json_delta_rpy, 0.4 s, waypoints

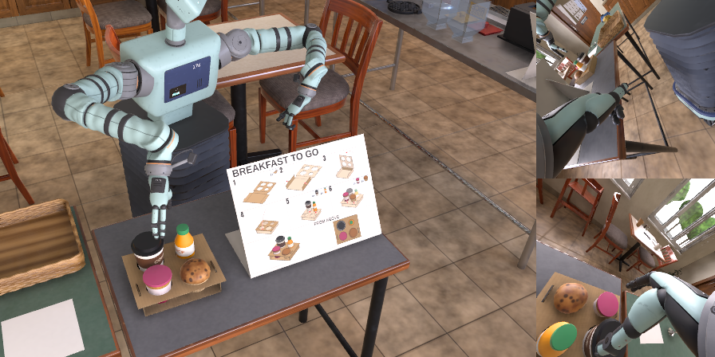R 626 -431 981, 0 0 -100, 70 -71 0, 81, tips 13 -14 101, 17 90 104, 4 94 104. L 407 244 883, -1 10 -99, -14 98 10, 0, tips 54 -81 67, 19 -56 81, 4 -58 86. Base. Camera 1526 -914 1853, -59 54 -60, 67 74 1

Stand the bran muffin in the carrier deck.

{"done": true}
